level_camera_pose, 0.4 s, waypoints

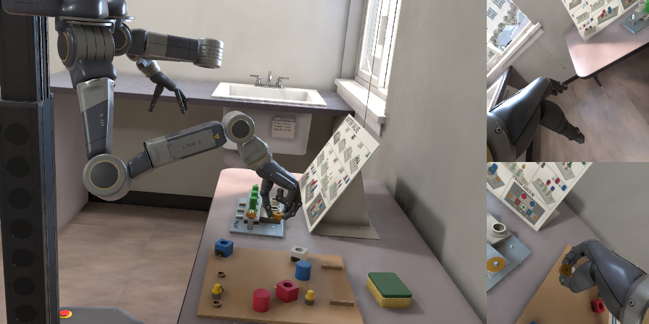R 117 446 1120, 0 100 -1, 99 0 11, 21, tips 15 29 124, 23 64 126, 6 65 125, -10 42 56, -22 42 51. L -250 351 1809, 0 100 0, -99 0 -10, 96, tips 15 12 123, 21 -106 124, 4 -106 125, -13 -107 122, -28 -104 102. Base. Camera 556, 2 28 96, 100 -8 0
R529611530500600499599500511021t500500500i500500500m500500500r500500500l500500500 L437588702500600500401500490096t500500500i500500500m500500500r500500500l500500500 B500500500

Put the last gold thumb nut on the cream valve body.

R524612568500600500589500546006t502519494i498490497m500489496l501499501
